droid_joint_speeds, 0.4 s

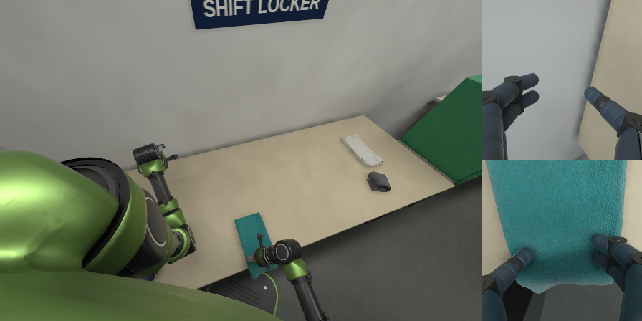R joints -37 -25 117 40 -84 82, 240 -9 824, 14 11 -98, 63 -77 1, 70, tips 0 -44 146, 12 43 147, -12 43 146. L joints 48 5 118 3 -104 -7, 453 609 1041, 65 56 -51, -38 -33 -86, 55, tips 0 36 146, 12 -36 147, -12 -35 147. Torso joints 688. Base. Head 22 52. Camera 101 30 1687, 57 23 -79, 37 -93 0

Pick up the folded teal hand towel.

[0.14, -0.01, 0.31, 0.00, -0.27, 0.09, 0.44, 0.000, 0.000, 0.000, 0.000, -0.004, 0.001, 0.000, 0.000, 0.000, 0.00, 0.00, 0.00, 0.00, 0.00, 0.00, 0.56, 0.000, 0.000, 0.000, 0.000, 0.000, 0.000, 0.000, 0.000, 0.000, 0.001, 0.000, 0.000, 0.000, 0.00, 0.00]
